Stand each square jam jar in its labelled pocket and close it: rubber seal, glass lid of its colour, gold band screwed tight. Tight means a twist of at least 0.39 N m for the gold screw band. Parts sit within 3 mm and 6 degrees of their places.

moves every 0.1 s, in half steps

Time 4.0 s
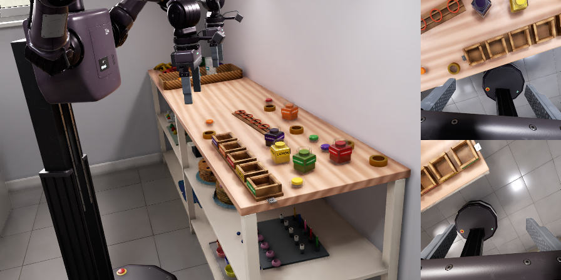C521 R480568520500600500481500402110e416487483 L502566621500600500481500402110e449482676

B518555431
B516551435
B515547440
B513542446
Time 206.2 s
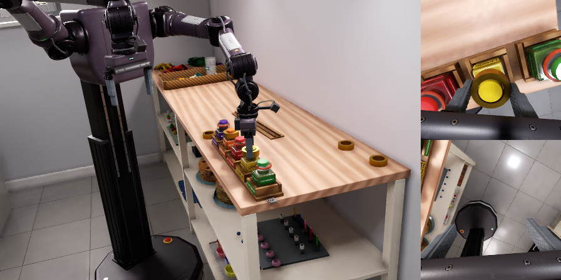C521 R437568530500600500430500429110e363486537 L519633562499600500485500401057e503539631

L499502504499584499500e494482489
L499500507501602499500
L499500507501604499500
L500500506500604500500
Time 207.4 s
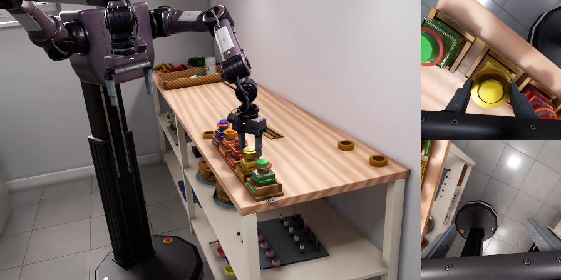C521 R437568530500600500430500429110e363486537 L520633562500600501436500577057e502529628

L499500504499606501500e496510496
L499500504499604501500e497508494
L499500504500604500500e493508493
L499500504500604500500e493512496
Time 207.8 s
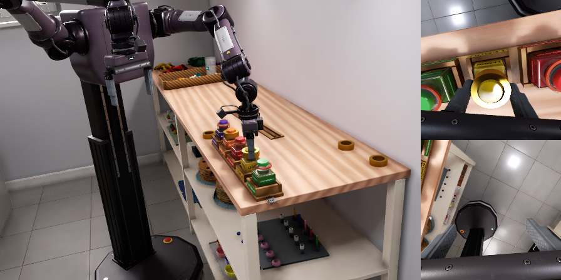C521 R437568530500600500430500429110e363486537 L520633562500600500511500599057e502530628

L499500504499606501500
L499500504499606501500e494502494
L499500504500606500500e493510496
L499498504500604500500e494508494
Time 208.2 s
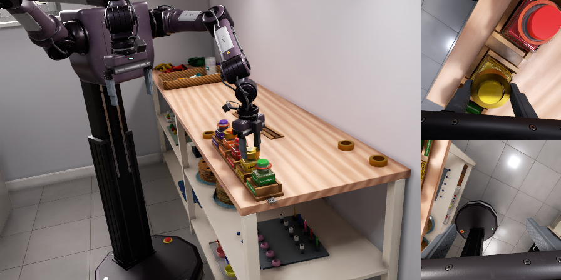C521 R437568530500600500430500429110e363486537 L520633562501600500579500561057e502530628

L499498504501604501500e491508492
L499498504501604501500e491510492
L497498506500604500500
L497498506500604500500e491504492
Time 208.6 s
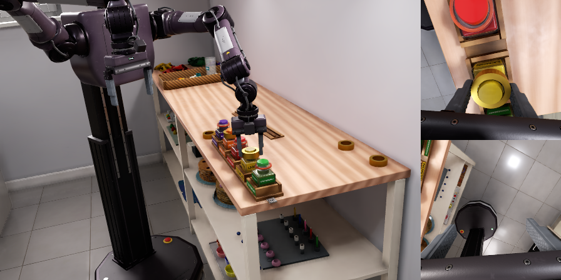C521 R437568530500600500430500429110e363487538 L519633562500600500599500487057e502529628

L497498506501604501500e491512492
L497498506501604501500e490504490
L497498506501606501500
L497498506501606501500
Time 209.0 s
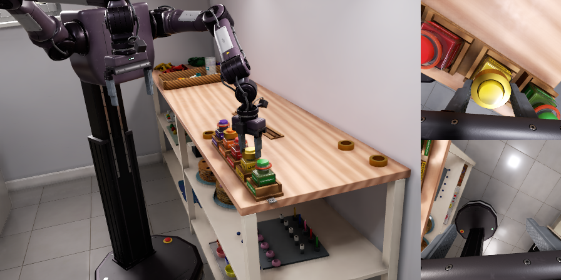C521 R437568530500600500430500429110e363486537 L519634562500600500560500420057e502528628

L497498506501596501500
L497498506501560501500
hold
hold
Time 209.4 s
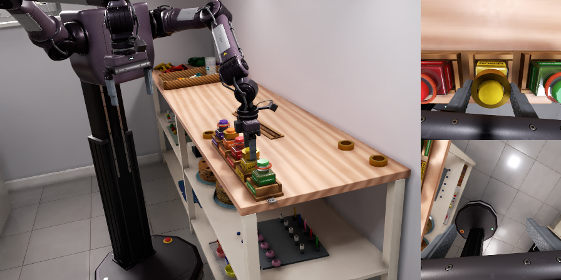C521 R437568530500600500430500429110e363486537 L519634562500600500517500401057e500525626

hold
L497498506500500500510
L497498506500500500509
hold
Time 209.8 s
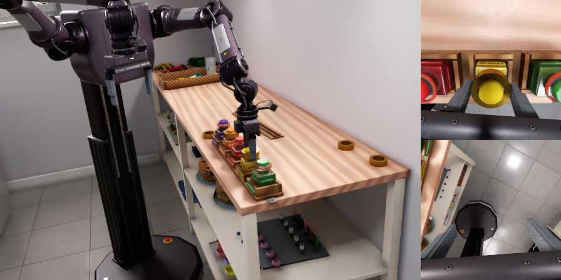C521 R437568530500600500430500429110e363486537 L519634562500600500517500402065e501525627

hold
L501498504500496500500
L500498503500460500500
L500498503500416500500
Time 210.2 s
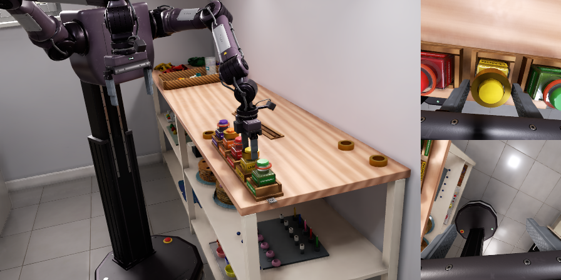C521 R437568530500600500430500429110e363486537 L519633562500600500538500408066e501526627

L501500504500396500500
L501498504500394500500
L500498506500392500500
L500498506500392500500
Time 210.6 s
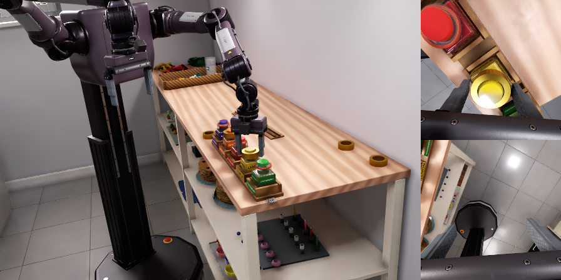C521 R437568530500600500430500429110e363486537 L520633562500600500594500465066e502532629

L499500504500394500500
L497500503500394500500
L499498504500392500500
L499498504500392500500
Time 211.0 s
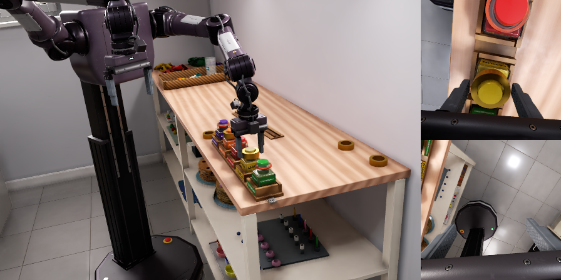C521 R437568530500600500430500429110e363486537 L520633562500600500589500545066e503537630

L499500504500392500500
L499498504500392500500e493516490
L499498504500394500500e493504490
L497498503500394500500e491500489
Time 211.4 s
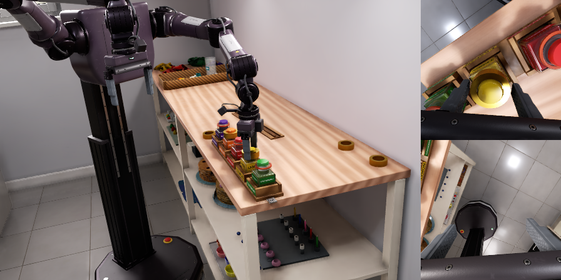C521 R437568530500600500430500429110e363486537 L520634562500600500528500596066e503540631

L497498503500392500500
L499498504500392500500e494502489
L500500506500394500500
L499496504500392500500e494502489
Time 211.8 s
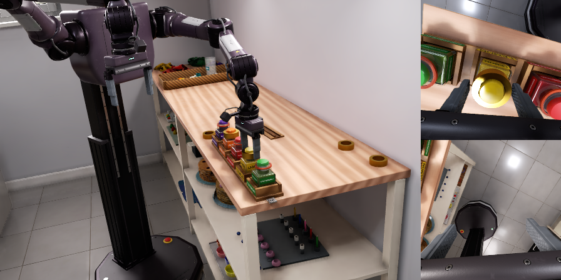C521 R437568530500600500430500429110e363486537 L520634562500600500449500586066e503540631

L497498506500392500500e494498489
L497496503500398500500
L499500504500434500500e491506489
L499500504500474500500
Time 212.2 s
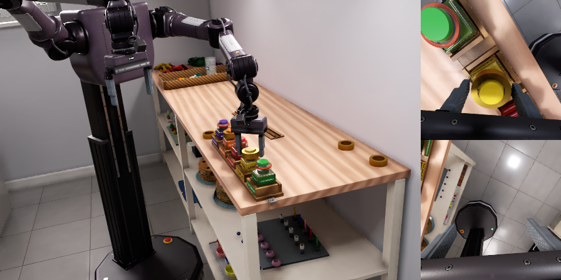C521 R437568530500600500430500429110e363486537 L520634562500600500409500541066e503540631

L499496504500496500500
L497498506500502500460
L499498504500502500460
L499498504500500500460
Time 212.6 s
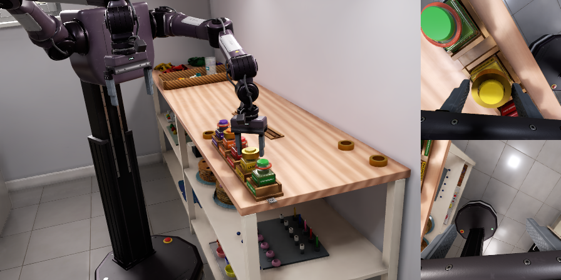C521 R437568530500600500430500429110e363486537 L520633562500600500409500541059e503540630

hold
L499500504500500500490
L499500504500500500490
L499500504500506500490
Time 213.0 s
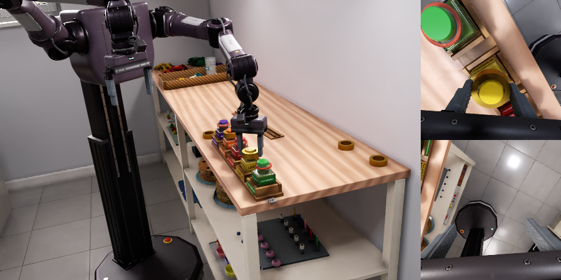C521 R437568530500600500430500429110e363486537 L520633562500600500409500542056e503540630

L499500504500540500500
L499500504500580500500
L499500504500600500500
L499500504500604500500
